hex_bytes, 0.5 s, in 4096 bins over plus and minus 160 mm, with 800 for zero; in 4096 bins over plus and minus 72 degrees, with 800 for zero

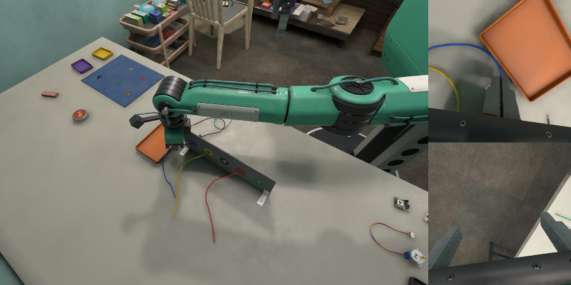R 201 364 716, 0 100 0, -3 0 -100, 110. L -128 553 368, -13 99 1, -14 -3 99, 1. Camera 589, -1 82 57, 100 1 0

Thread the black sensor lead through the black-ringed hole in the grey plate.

8008018008008008000008007FE7F67F5802800C76
